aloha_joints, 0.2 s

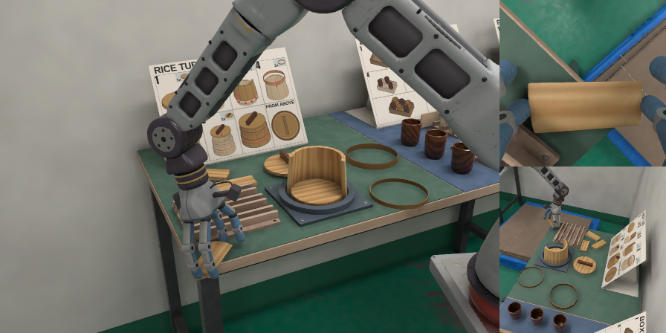R joints 23 43 97 3 56 -91, 779 -198 22, -24 14 -96, 41 91 4, 105, tips 18 -60 147, 18 61 147, -18 59 147, -18 -53 146. Torso joints 360. Camera 723 543 562, -1 -90 -44, -100 4 -5
[0.409, 0.744, 1.699, 0.044, 0.981, -1.596, 0.84, 0.018, -0.060, 0.147, 0.018, 0.061, 0.147, -0.018, 0.059, 0.147, -0.018, -0.053, 0.146, 0.360]

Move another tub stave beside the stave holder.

[0.409, 0.744, 1.700, 0.045, 0.980, -1.596, 0.85, 0.018, -0.062, 0.147, 0.018, 0.062, 0.147, -0.018, 0.066, 0.147, -0.018, -0.062, 0.146, 0.360]
